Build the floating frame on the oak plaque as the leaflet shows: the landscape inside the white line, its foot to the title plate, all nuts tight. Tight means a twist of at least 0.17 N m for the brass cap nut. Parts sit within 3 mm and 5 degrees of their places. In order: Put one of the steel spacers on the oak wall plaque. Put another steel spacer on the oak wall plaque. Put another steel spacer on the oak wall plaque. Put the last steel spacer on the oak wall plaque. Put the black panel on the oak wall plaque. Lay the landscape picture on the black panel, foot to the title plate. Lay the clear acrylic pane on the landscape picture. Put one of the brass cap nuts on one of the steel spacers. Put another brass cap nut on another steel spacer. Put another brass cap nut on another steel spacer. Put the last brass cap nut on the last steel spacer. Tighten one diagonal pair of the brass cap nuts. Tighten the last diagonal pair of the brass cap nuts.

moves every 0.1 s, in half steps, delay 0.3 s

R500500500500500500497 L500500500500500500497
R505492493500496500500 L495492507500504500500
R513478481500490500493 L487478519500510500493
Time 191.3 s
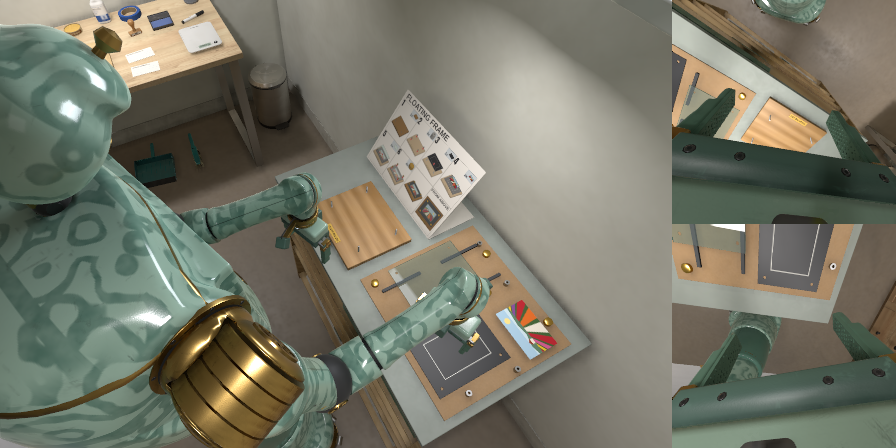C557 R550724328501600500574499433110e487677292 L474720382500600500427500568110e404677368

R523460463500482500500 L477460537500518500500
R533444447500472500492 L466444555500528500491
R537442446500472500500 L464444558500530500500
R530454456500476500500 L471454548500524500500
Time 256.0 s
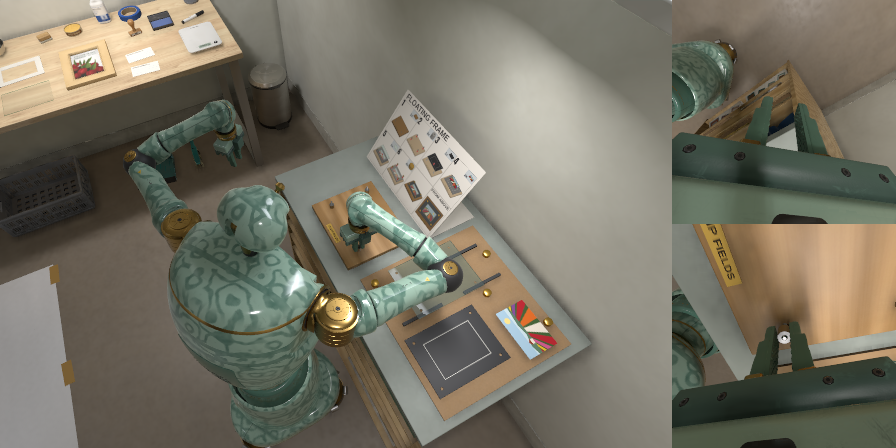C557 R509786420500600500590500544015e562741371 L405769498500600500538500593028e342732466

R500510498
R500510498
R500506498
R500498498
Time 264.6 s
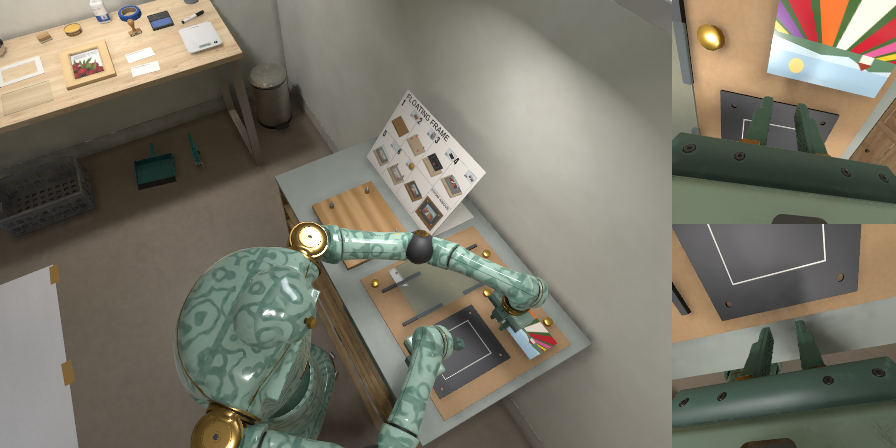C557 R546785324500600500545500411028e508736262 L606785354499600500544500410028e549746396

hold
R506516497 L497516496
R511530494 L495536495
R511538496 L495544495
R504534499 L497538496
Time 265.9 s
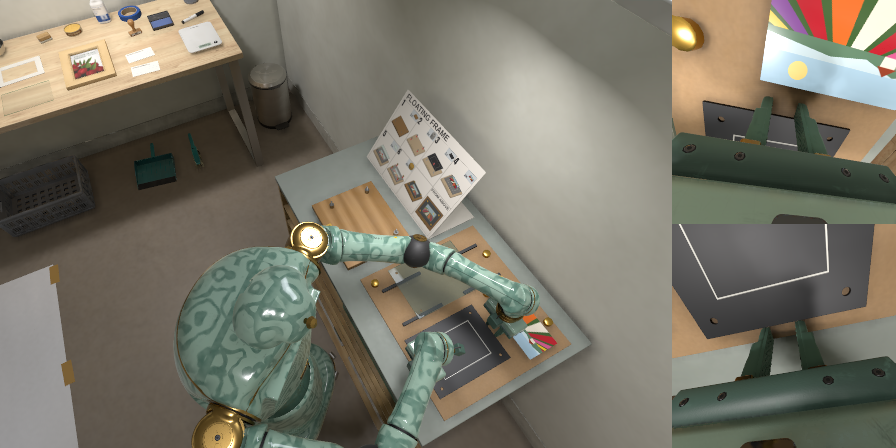C557 R548794323500600500545500411028e507742263 L605796353500600500544500410027e548752396

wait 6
R500498502 L496498499
R505498505 L491498496
R509500506 L489498494
R511500506 L486498490
hold
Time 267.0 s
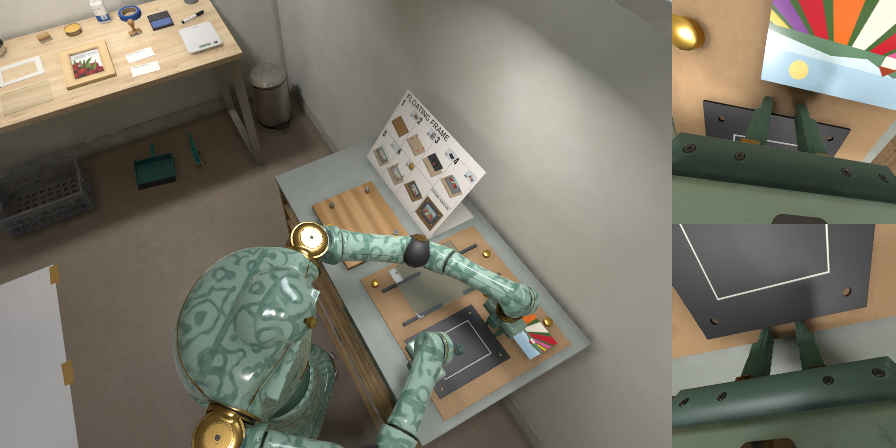C557 R548794323500600500545500411028e508742264 L605795353500600501544500410028e548752396

hold
hold
R509500504 L490500488
R509492504 L490492488
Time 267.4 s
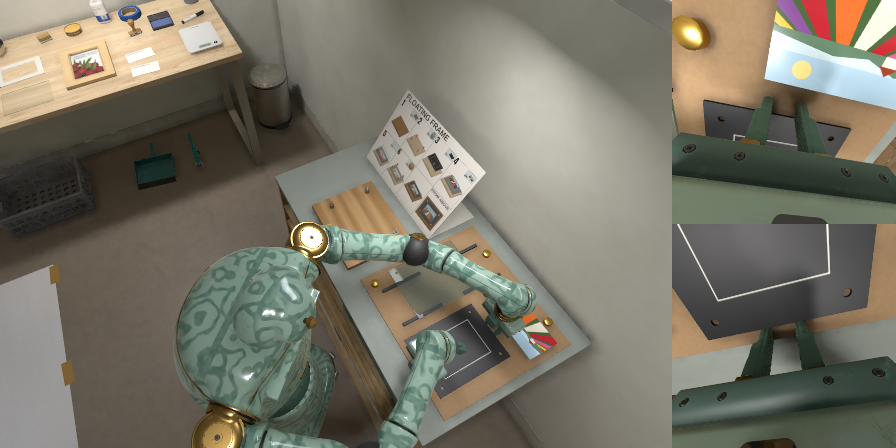C557 R548794323498600499545500411028e508742265 L605795353502600502545500411028e547752397

R511478504 L490480488
R511462504 L488464488
R509450504 L486454488
R509448504 L486452488
R509452504 L487458486
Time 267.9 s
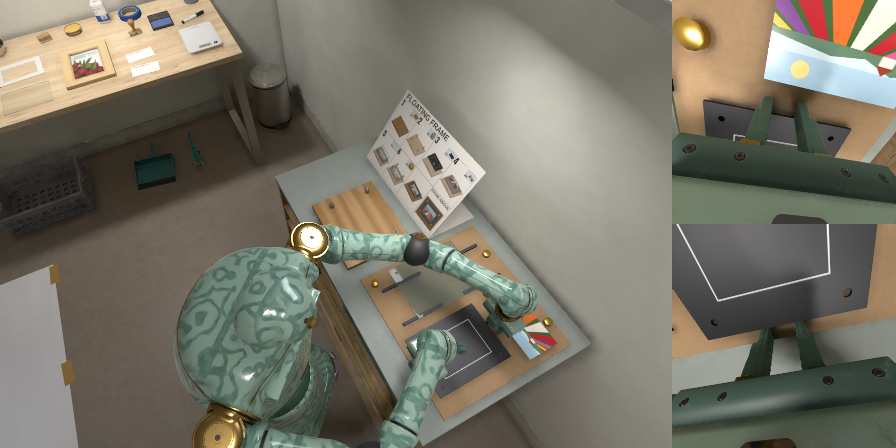C557 R548793324498600499545500411028e508741265 L605794353502600502545500411028e548751397

R509466504 L487472486
R509482504 L487486486
hold
hold
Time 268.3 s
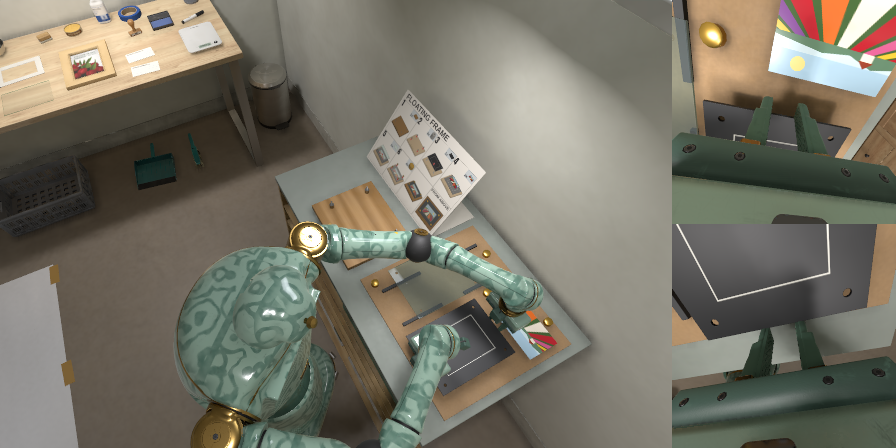C557 R548783324498600499545500411028e508733265 L605784353503600502545501411028e549746397

hold
R507494497503500493500 L485498485495500505500
R510492486503496493500 L482494479495498505500
R510488478503494495500 L481490475495496505500
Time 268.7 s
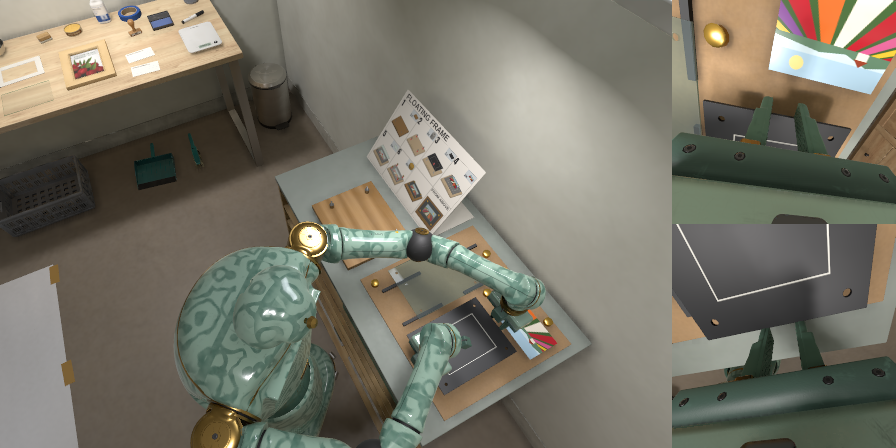C557 R548782324498600499545500411028e508733265 L605783353502600502545501411028e549745397

R508486478501496496500 L480488471497496505500
R508484480501496496500 L479490474497496505500
R507486482503496495500 L479490475495496505500
R509486482503496495500 L481490473495496507500
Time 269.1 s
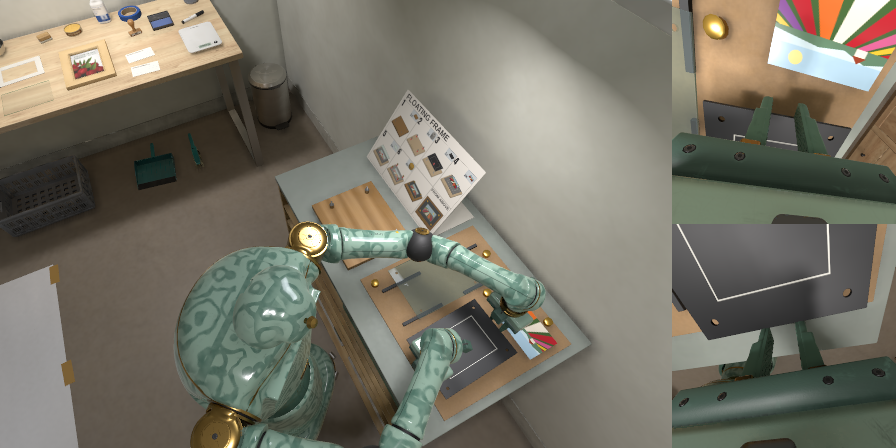C557 R548781319498600499549500413028e508733261 L604781351502600502548501412028e549744396

R509488482503496495500 L481490473495496507500
R508488480503494493500 L479490474495496505500
R507488482503496493500 L479490474495496505500
R509486482501496496500 L478490472495496505500
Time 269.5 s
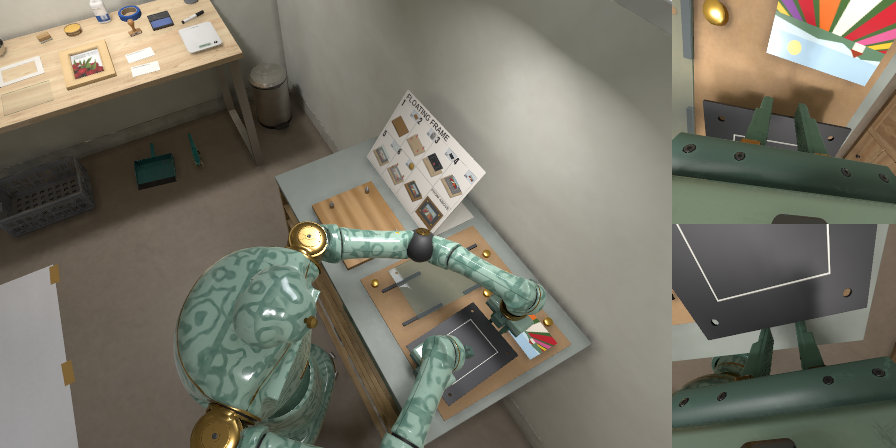C557 R548779314498600499552500415028e507732257 L602780349502600502552501415028e550743395

R509486482501496496500 L481490473495496505500
R507488484503496495500 L479490474495496505500
R507486484503496495500 L479490474495496505500
R507488484503496495500 L478490472495496505500
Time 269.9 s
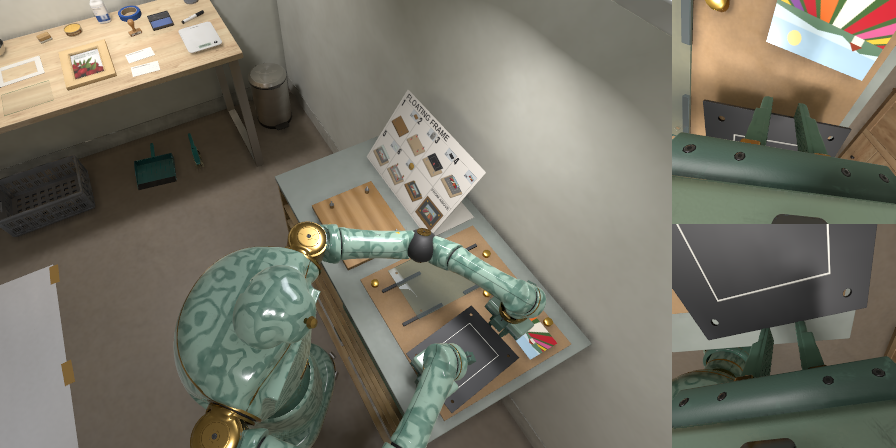C557 R548777309498600498556500417028e506731253 L601778346502600502556501417028e550742394

R507488484503496495500 L478490472495496505500
R507488484503496495500 L480490471
R508486486503496495500 L480488471495498505500
R508488486503496495500 L479490474495496505500
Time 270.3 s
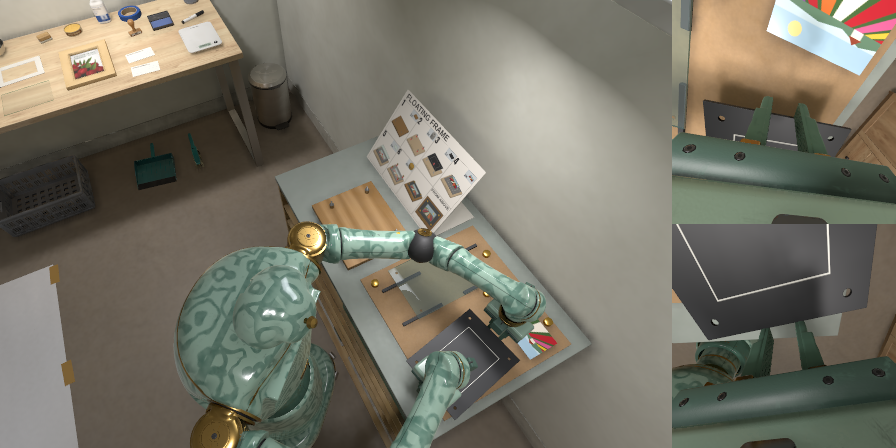C557 R548776305498600498559500419028e505731250 L600777344502600502559501419028e550741393

R506488489503496495500 L479490474495496505500
R506488489503496495500 L479490474495496505500
R508488486503496495500 L480490471
R508488486503496495500 L478490472495496505500
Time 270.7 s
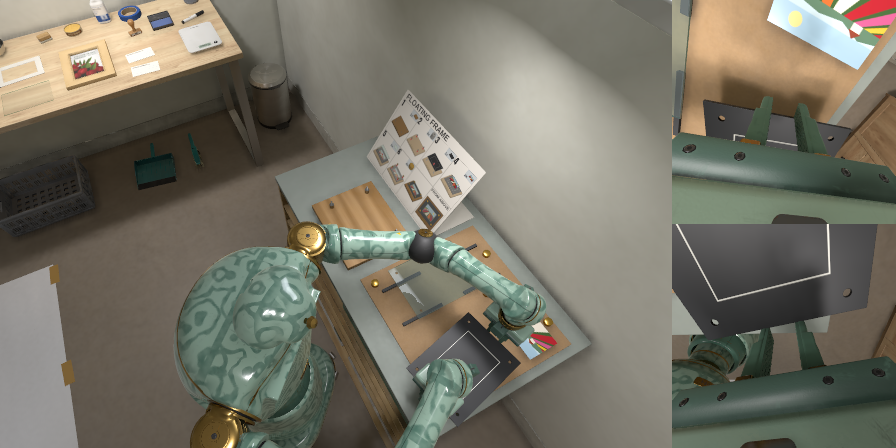C557 R548775301498600498562500422028e503730247 L598775342502600503562501421028e550739392

R506488489503496495500 L479490474495496505500
R506488491503496495500 L479490474495498505500
R506488491503496495500 L478490472495498505500
R506488489503496495500 L478490472495496505500
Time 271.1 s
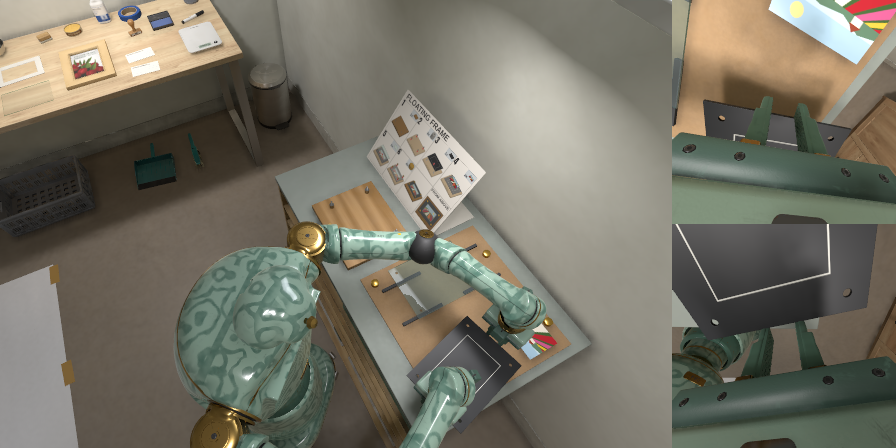C557 R549773296498600498565500424028e502730244 L597773339502600503565501424028e550738391

R506486489503496495500 L478490472495496505500
R506486491503496495500 L479488474495496505500
R506488491503496495500 L478490472
R506488491503496495500 L478490472495498505500
